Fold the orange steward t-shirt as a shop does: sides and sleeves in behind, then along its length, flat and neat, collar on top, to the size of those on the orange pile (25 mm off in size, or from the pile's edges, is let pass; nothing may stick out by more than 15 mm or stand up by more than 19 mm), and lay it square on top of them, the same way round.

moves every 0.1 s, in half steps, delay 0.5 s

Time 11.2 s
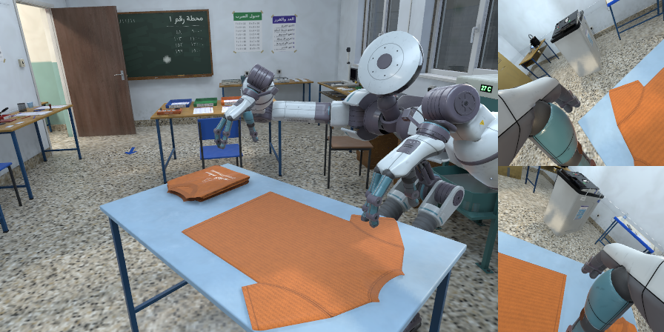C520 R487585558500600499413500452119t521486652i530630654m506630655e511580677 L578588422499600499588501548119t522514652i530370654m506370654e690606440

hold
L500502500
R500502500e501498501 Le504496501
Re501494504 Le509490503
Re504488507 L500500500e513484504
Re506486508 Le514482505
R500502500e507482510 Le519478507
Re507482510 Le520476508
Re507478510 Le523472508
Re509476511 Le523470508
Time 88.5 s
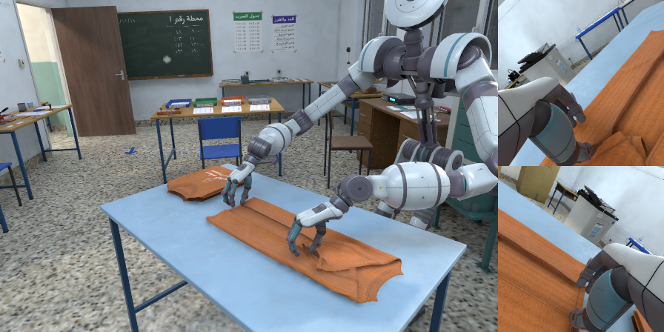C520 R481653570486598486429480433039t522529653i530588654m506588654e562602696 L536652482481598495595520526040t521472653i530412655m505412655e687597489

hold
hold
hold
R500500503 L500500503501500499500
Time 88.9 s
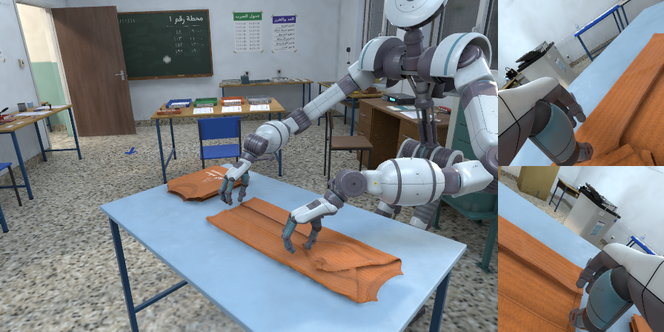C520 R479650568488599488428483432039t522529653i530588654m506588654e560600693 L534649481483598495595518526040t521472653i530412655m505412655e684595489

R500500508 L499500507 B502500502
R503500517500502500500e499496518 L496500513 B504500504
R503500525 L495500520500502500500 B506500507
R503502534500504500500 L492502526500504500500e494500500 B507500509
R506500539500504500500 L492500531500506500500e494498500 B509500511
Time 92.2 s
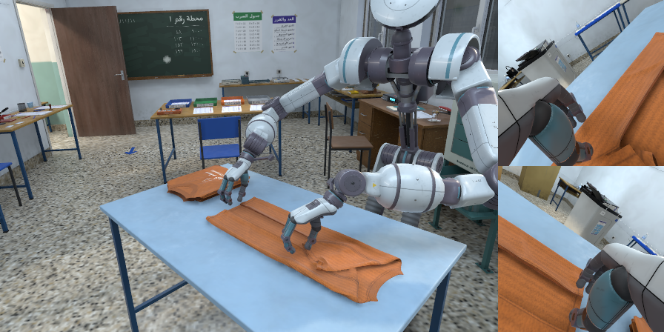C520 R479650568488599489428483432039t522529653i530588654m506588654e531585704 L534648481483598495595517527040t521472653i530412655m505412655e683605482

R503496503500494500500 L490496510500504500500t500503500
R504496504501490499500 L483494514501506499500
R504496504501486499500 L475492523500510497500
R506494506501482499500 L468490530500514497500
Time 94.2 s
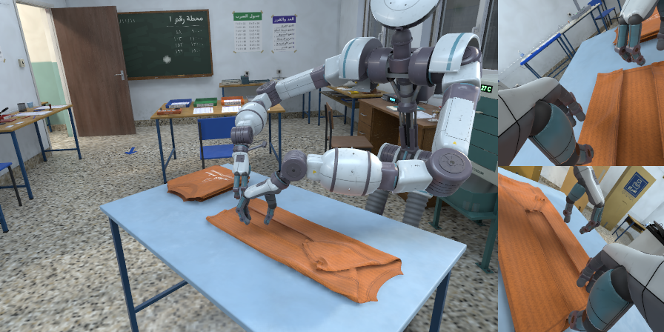C520 R489646574499600493490493401046t521525653i530591654m506591654e523565709 L498642517493600502597507476046t521475653i530409655m505409655e639595489

R517506508504462499500 L442512561499524499500
R517508508506462500500e491510478 L443514559499522499500
R514508508504464501500e491508478 L446516556499520499500e426462557
R514508508503466500500e493510479 L452516553499520499500e427448550
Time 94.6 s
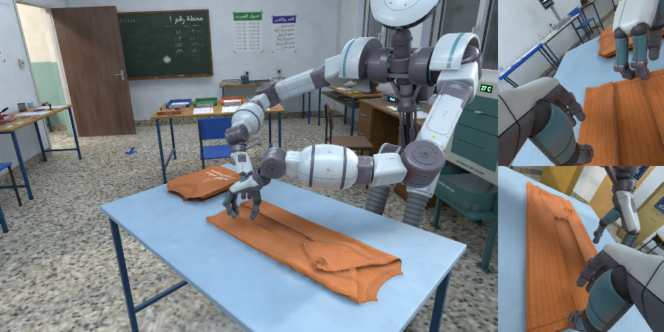C520 R492646576500600495518495402046t521525653i530591654m506591654e522566707 L486643529496600502591505459046t521475653i530409655m505409655e624591498

R513508507503472500500 L457512542499516499500e437448545
R511508505503476500500 L465514536499514499500e447460546
R507506504503482500500 L475510526499510499500e460472539
R506502503503488500500 L481504517500508500500e471478533
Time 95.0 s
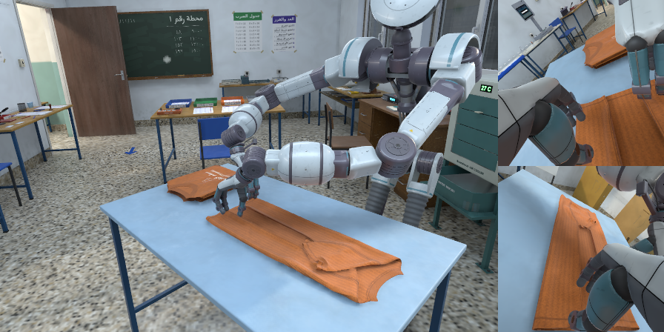C520 R495648578500600498543498410046t521525653i530591654m506591654e521568703 L475646541498600502584503445046t521475653i530409655m505409655e609586510

R504502501503492500500 L489504512500504500500e482484522
L493502507e489488512
Le494492503
L500502500
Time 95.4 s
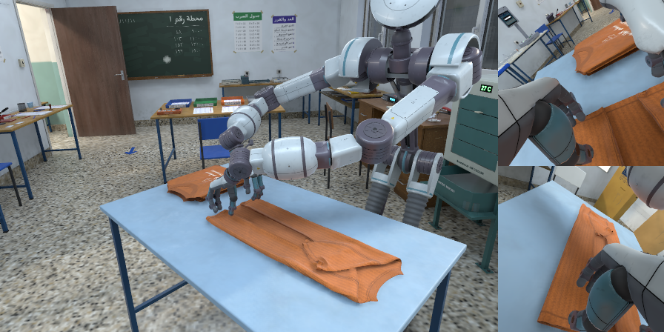C520 R498649579500600499559499419046t521525653i530591654m506591654e520570700 L468649549500600501577501436046t521475653i530409655m505409655e597577519

hold
hold
L500500500
R500504500 L500502500
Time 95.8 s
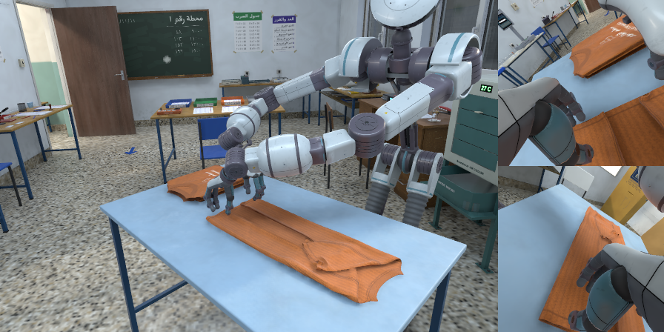C520 R498649579500600500561500421046t521525653i530591654m506591654e520571699 L466649550500600501576501435046t521475653i530409655m505409655e595574523

R500508500 L499508501
R501514499 L499516504
R501520499499500499500 L497520506
R501522499 L497524506
R501522499 L496524507
R500520497 L496522507
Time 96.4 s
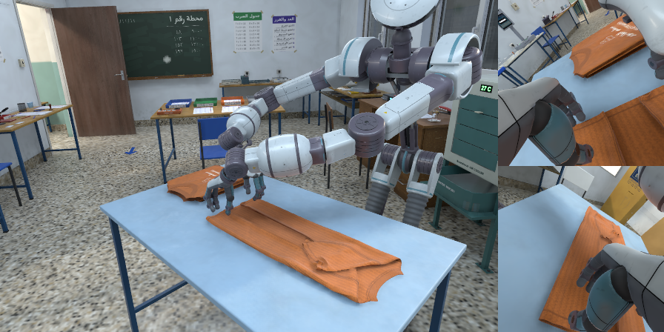C520 R498650579500600500561500421046t521525653i530591654m506591654e520571699 L466650550499600501576501435046t521475653i530409655m505409655e595574523

R501518499 L499518504
R500514500 L499514501
R500510500 L500510503
R500508500 L499508501
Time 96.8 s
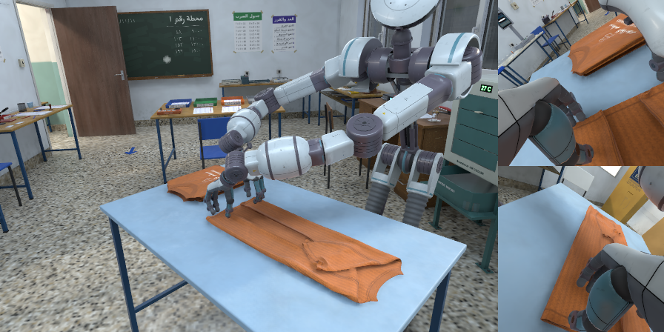C520 R498654579501600500561499421046t521525653i530591654m506591654e520573698 L466654551500600501576501435046t521475653i530409655m505409655e593576527

R500506500 L500508500
R500506500 L500508500m501499500
R500506500
R500508500
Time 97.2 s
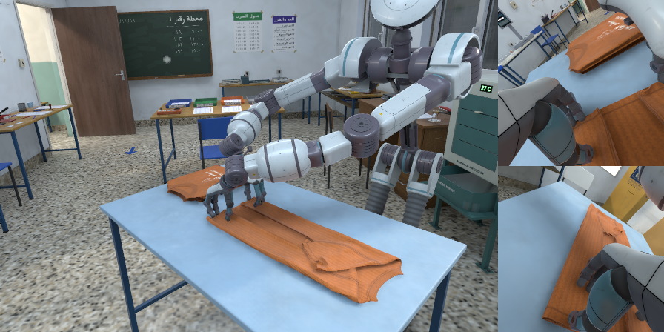C520 R499657579501600500561499421046t521525653i530591654m506591654e521574697 L465657552500600501576501435046t521475653i530409655m505409655e592577530

R499508499
R499508499
Rt500500501
Ri499500501
